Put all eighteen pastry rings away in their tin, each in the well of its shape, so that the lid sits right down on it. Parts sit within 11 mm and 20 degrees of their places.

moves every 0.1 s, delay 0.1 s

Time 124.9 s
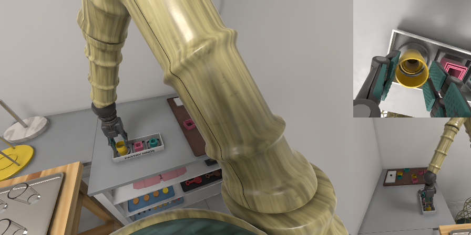C541 R426638361500600500595500532047e484483320 E476541

R500501500
R499503500
R499504500
R500504500
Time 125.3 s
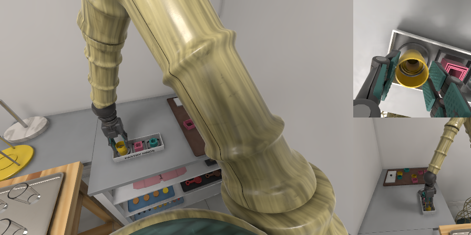C541 R426639361500600500595500532047e484484320 E476541

R501505500
R501505500
R500505500
R499504500
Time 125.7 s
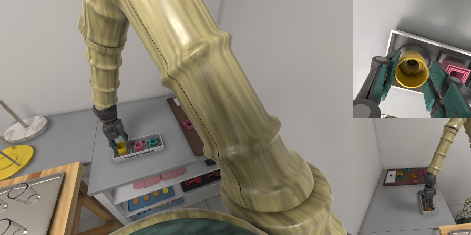C541 R426642361500600500595500532047e483485321 E476541

R500504500
R500504500
R500504499
R500504499
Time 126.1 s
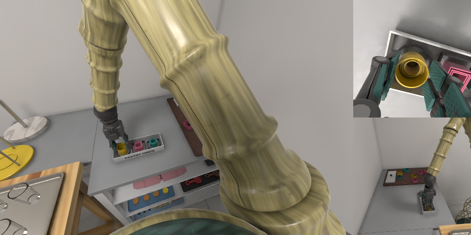C541 R426644361500600500595500532047e482487322 E476541

R500505500
R500505500
R500505500
R500505500
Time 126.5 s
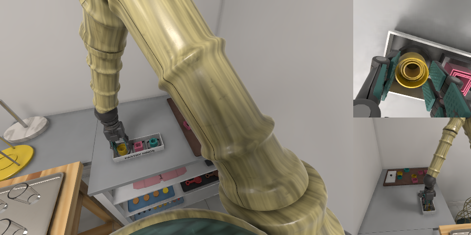C541 R426646361500600500595500532047e481488322 E476541

R500505499
R500505499500500500510
R500503500500500500506
hold
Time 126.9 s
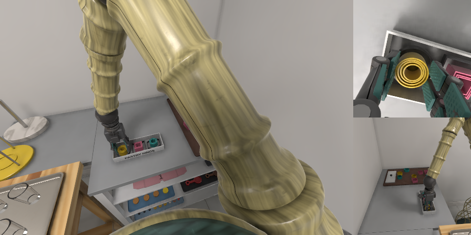C541 R426648361500600500595500532057e480489323 E476541

hold
hold
hold
R500493500
R502486501
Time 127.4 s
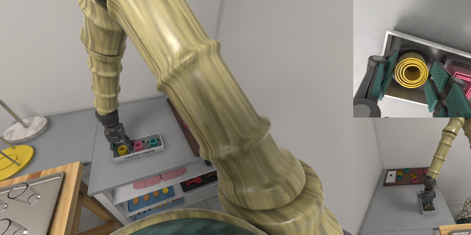C541 R426648361500600500595500532054e481488323 E476541

R511484510
R522486521500500500509
R531490531
R536494536500499500500
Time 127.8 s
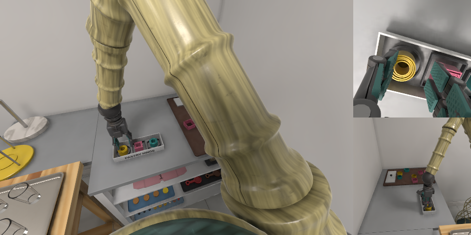C541 R433641368500600500595500532057e489485326 E476541

R537495537
R537496537e532501523
R538496538
R539497538
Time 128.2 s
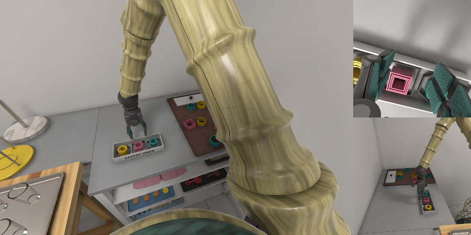C541 R450639385500600500594500533063e504485337 E476541

R538498537500499500500
R537498537
R538499537
R538499538
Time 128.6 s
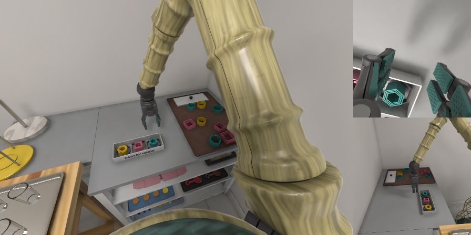C541 R467638402499600500594501534063e518487345 E476541

R537499537500499499500
R537499538
R538500538
R538500538
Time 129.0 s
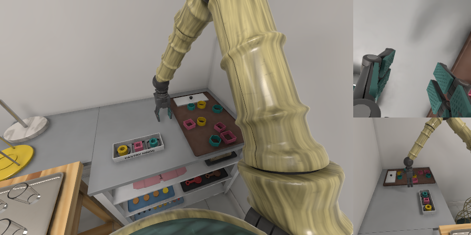C541 R481637417500600499594500535063e527490351 E476541

R538499537501499500500e531513516
R537500537
R537501537
R537501538
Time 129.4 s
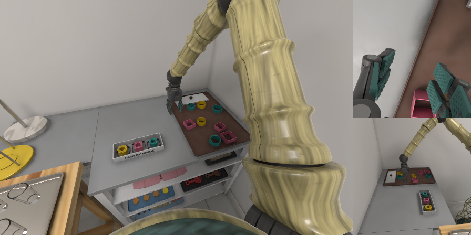C541 R500637436500600500593500536063e543498360 E476541

R537501537
R537501536500499500500
R535502536
R533503534
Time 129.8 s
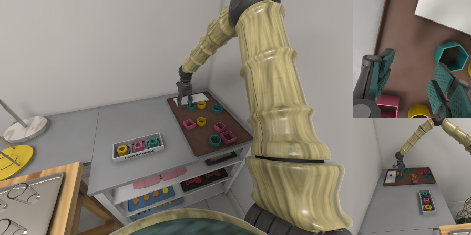C541 R515638451500600500593500536063e551504365 E476541

R524503524
R514503514
R505501506
hold
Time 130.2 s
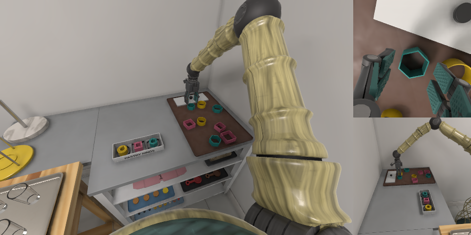C541 R526639463500600499593500537063e557512369 E476541

hold
hold
hold
hold
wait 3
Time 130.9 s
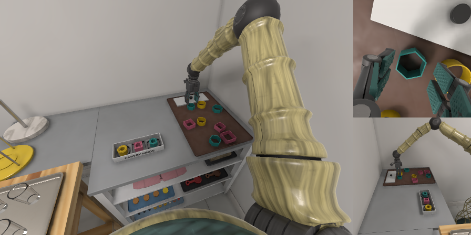C541 R526639463500600500593500537063e557512369 E476541

R499504499
R498509498
R499514498
R499515499
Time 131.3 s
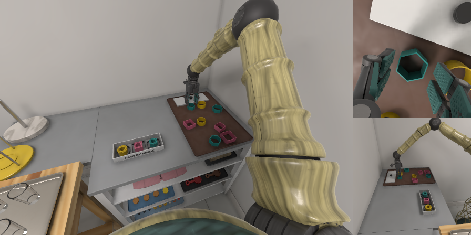C541 R526643462500600500593500537063e556514370 E476541

R500512499
R500508499
hold
hold
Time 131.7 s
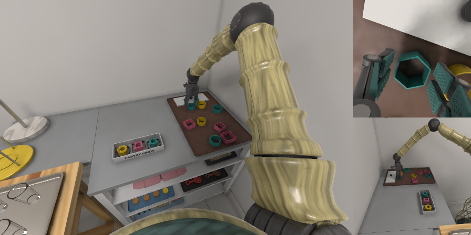C541 R526647462500600500593500537063e555516371 E476541

R499499500500500500483
hold
hold
hold
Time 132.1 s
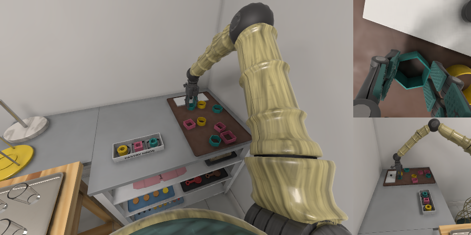C541 R526647462500600500593500537049e555516371 E476541

hold
R500499499
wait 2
R499492500e505497498
R499485499
R498477497
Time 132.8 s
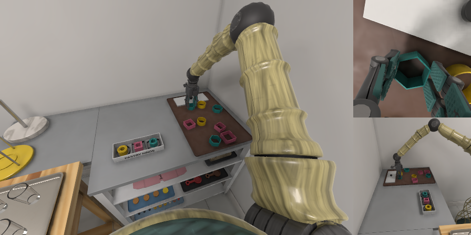C541 R526646462500600500593500537049e556515371 E476541

R494474492
R485477480
R478485468
R473490460
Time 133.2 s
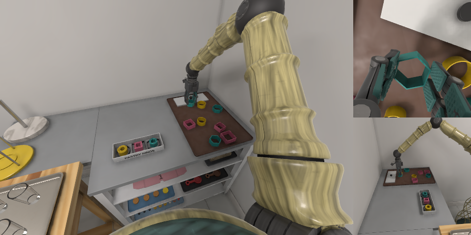C541 R523636458500600500593500537049e556507366 E476541

R470493458500501500500
R469496457
R470497457499501500500
R470498456
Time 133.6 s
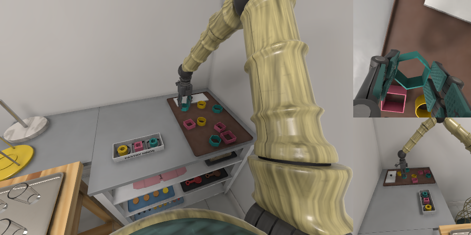C541 R510633440500600501593500536050e549495358 E476541

R470498457
R470499457500501500500e481483483
R470499457
R470500456
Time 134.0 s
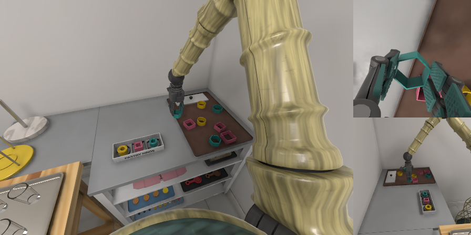C541 R496633418500600501594500534050e537485348 E476541

R469500457
R469501457499501500500
R470502457
R471503457
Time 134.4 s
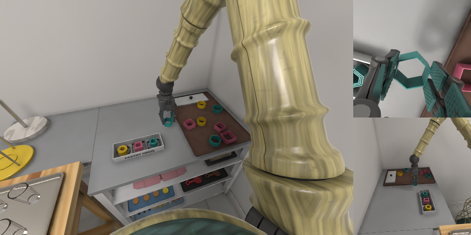C541 R482634399500600501594500534050e525480339 E476541

R471504458500501500500
R472505460
R474506463
R481507474
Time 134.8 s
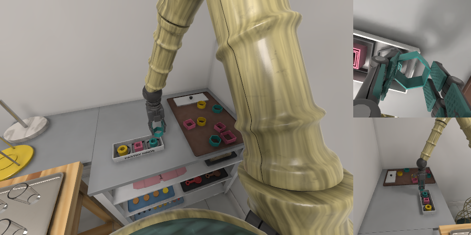C541 R471636383501600501595499533050e515477333 E476541

R490507485
R496505494
hold
hold
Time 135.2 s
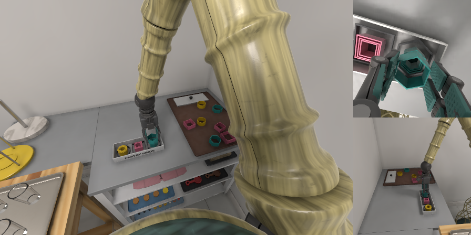C541 R466639374500600500594500533050e509477330 E476541

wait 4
R500500500
hold
hold
R500500501
R500501503500501500500
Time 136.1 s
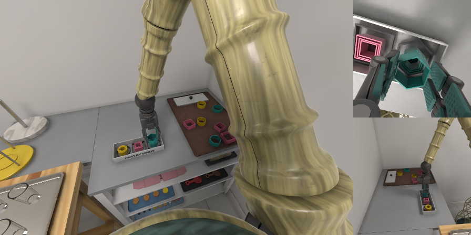C541 R466639375500600500594500533050e509478330 E476541

R500503503
R500504502
R500504500
R500504499
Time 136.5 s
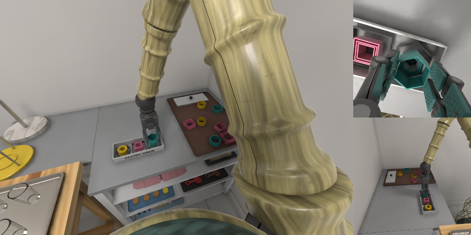C541 R466640376500600500595500532050e508479332 E476541

R500505500
R500505500
R500504500
R500504500
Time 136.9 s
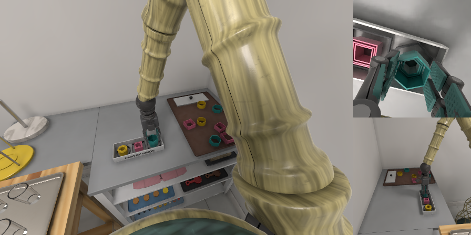C541 R466642376500600500595500532050e507480332 E476541

R500504500
R500504500
R500504499
R500504499
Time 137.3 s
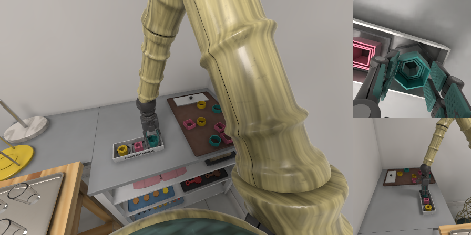C541 R466644376500600500595500532050e506481334 E476541

R500505500
R500505500
R500505500
R500505500
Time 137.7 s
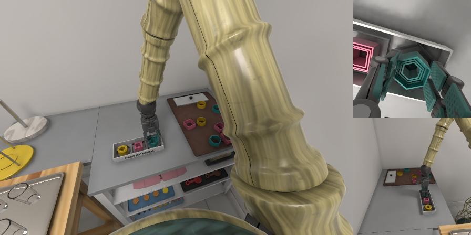C541 R466646376500600500595500532050e505483335 E476541

R500504500500500500510
R500502500500500500504
hold
hold
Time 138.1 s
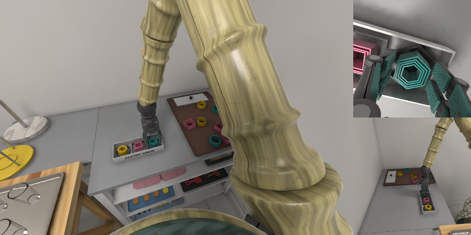C541 R466648376500600500595500532057e505484335 E476541

hold
hold
R500492499
R502485500500501500500
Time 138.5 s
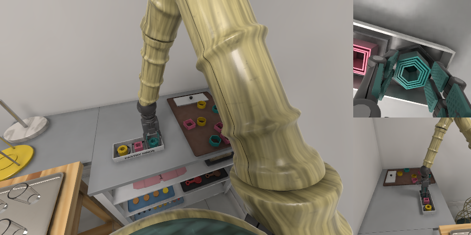C541 R466648376500600500595500532054e505483335 E476541

R515483504500506500500e518489496
R530486509500511500509
R542490513500514500500
R549493514500517500500
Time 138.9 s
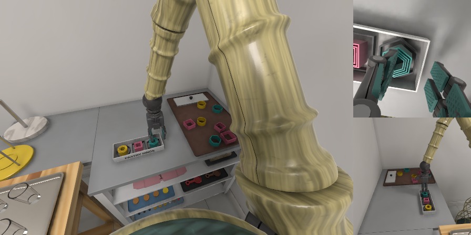C541 R478640380500600500598500518062e515478333 E476541

R551494515500518500500
R551495515500518499500
R551497515500518499500
R551497515500519499500
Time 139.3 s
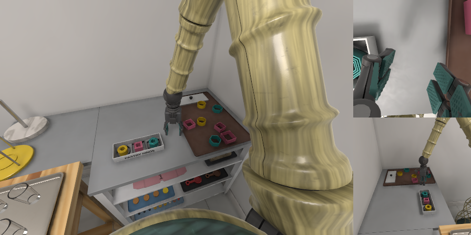C541 R501638387500600500599500490063e527475335 E476541

R552498515500519499500
R552498516500518499500
R552499516500518499500
R551499516500518499500e526502505
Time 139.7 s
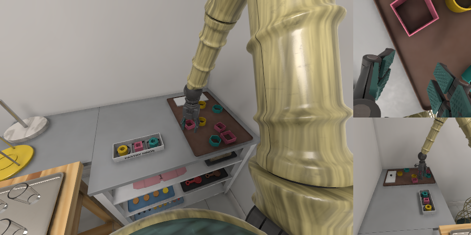C541 R521637393500600500594500466063e536475336 E476541

R551499516500519499500
R552500515500519499500
R552501516500518499500
R550501516501518499500
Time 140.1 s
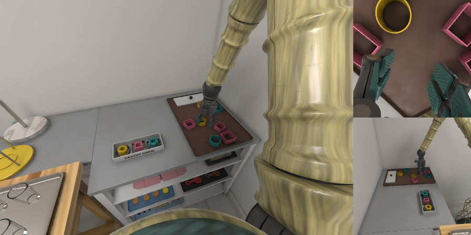C541 R544637400500600500580500440063e548476339 E476541

R549502515501518499500
R545503514500516499500
R533504510500512499500
R520504506500508499500
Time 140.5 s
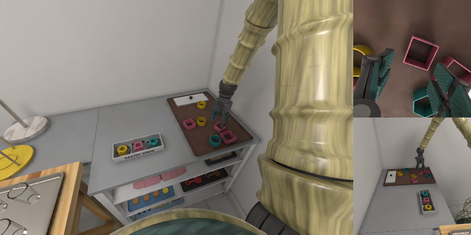C541 R566639407500600500561500421063e558480343 E476541

R509502503
hold
hold
hold
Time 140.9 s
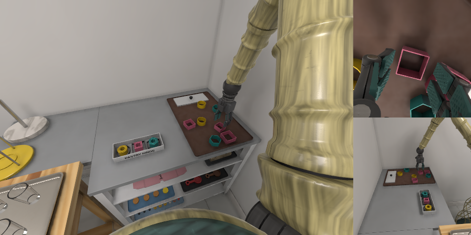C541 R569639408500600500559500419063e559481344 E476541

hold
hold
hold
R499499499
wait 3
R499504500
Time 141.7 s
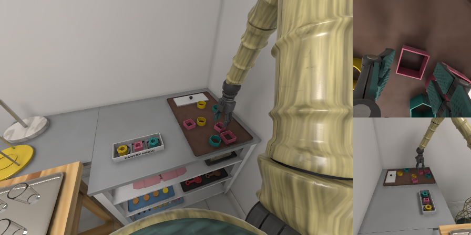C541 R569639408500600500559500419063e559481344 E476541

R499510500
R500515500
R500516499
R500513499
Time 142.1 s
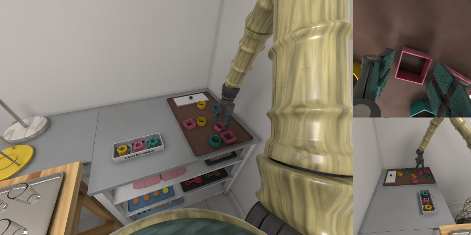C541 R569644408500600500559500419063e559483346 E476541

R500507499
R500503499
hold
hold
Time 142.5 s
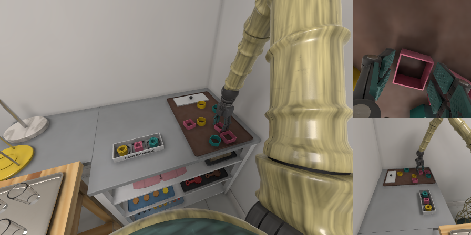C541 R569647408500600500559500419063e559485349 E476541

R499499500500500500483
hold
hold
hold
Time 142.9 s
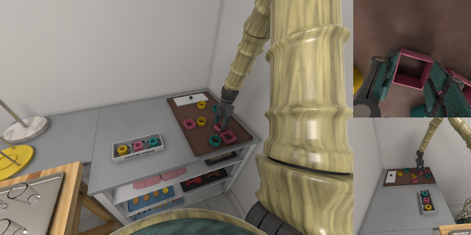C541 R569647408500600500559500419049e559485349 E476541

hold
hold
R500493500
R499485499
R497477498
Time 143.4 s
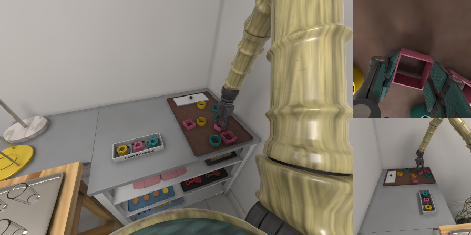C541 R569645408500600500559500419050e559485348 E476541

R491474497500498500500
R477479493500493500500e493485484
R463486489500489500500e487487486
R455491486500487500500e480489488
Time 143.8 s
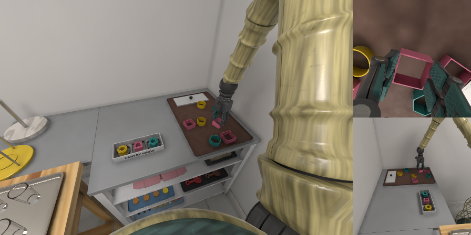C541 R559636405500600500566500425050e555477340 E476541

R451494485500486500500e478491490
R451496484500485501500e478493491
R451496484500485501500e479494491
R451497484500485501500e479495492
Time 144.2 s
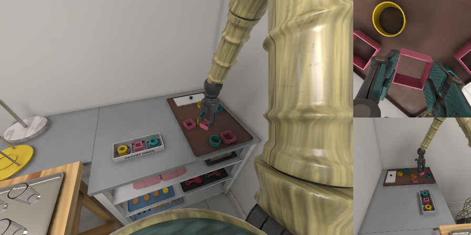C541 R541634399501600500580500439050e546474336 E476541

R450497485500485501500e479496493
R450498485499485501500e479498493
R451499485499485500500e478499493
R451500484500485501500e479499494
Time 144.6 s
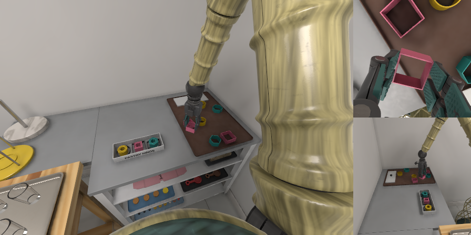C541 R516633391501600500592499462050e533472332 E476541

R450499484500485501500e478499494
R451500485500486501500e478501495
R451501485500486501500e478502495
R451501485500485501500e478503495
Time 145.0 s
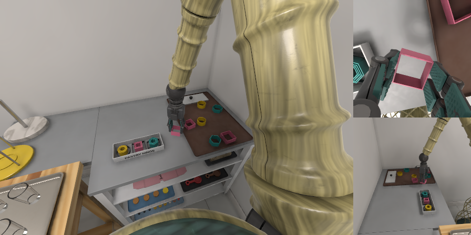C541 R493633384500600500599500484050e521472329 E476541

R451501485500485500500e478504496
R450501485500485500500e478505497
R451502485500485501500e477506497
R451503485499485501500
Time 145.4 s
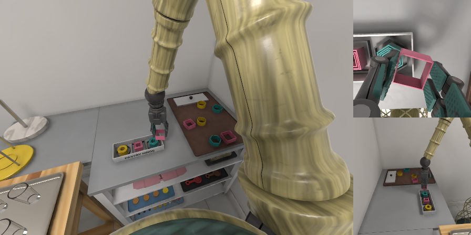C541 R471634376501600501600499507050e510474326 E476541

R452504485499486501500
R454506486500486501500
R458506488500488501500
R469507491500491501500
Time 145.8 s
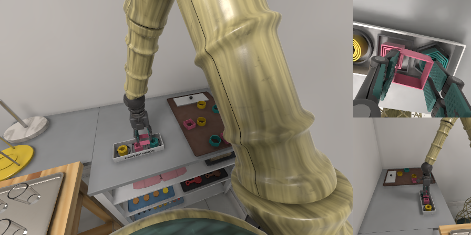C541 R451637370500600500596500528050e499478325 E476541

R483507495500495501500
R493504498
R498501500500499500500
hold
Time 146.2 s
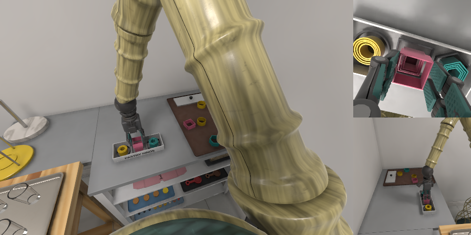C541 R446639368500600500595500532050e496480326 E476541

hold
hold
hold
R501500499
hold
